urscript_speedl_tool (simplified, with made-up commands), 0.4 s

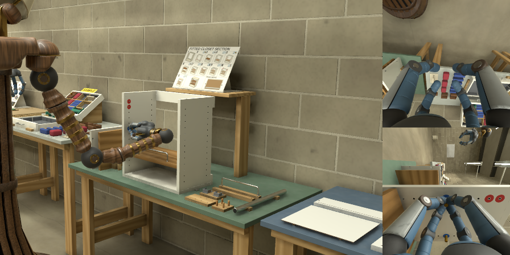R -334 438 2527, -73 0 69, 49 -71 51, 5, tips 0 -13 179, 13 0 178, 0 12 179, -12 0 179. L -1128 268 2810, 12 98 16, -98 14 -14, 50, tips 0 35 179, 35 0 179, 0 -35 179, -35 0 179. Base. Camera 726, 0 16 99, 100 -2 0

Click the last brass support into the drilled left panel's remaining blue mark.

right: speedl(in_tool([0.001, 0.000, 0.024, 0.00, 0.00, 0.00]), a=5)
right: rq_move(255)
right: set_thumb([0.000, 0.000, 0.000])
right: set_index([0.000, 0.000, 0.000])
right: set_middle([0.000, 0.000, 0.000])
right: set_ring([0.000, 0.000, 0.000])
left: speedl(in_tool([0.000, 0.000, 0.000, 0.00, 0.00, 0.00]), a=5)
left: rq_move(189)
left: set_thumb([0.000, 0.000, 0.000])
left: set_index([0.000, 0.000, 0.000])
left: set_middle([0.000, 0.000, 0.000])
left: set_ring([0.000, 0.000, 0.000])
set_base([0.000, 0.000, 0.000])
